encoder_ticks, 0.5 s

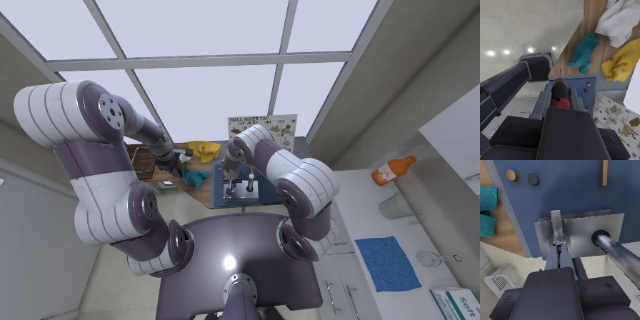R joints -32 29 59 73 0 18 34, 363 4 126, 1 0 -100, -2 -100 0, 7. L joints 9 16 12 123 1 29 65, 368 236 319, 0 -1 -100, 96 -27 0, 33. Torso joints 932. Base. Camera 12 -4 925, 54 -5 -84, -9 -100 0
1678,2376,2723,2882,2046,2252,2431,7,2147,2225,2189,3448,2055,2377,2788,33,932,0,0,2048

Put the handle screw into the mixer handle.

1678,2376,2723,2882,2046,2253,2432,22,2147,2225,2189,3448,2055,2378,2788,23,932,0,0,2048
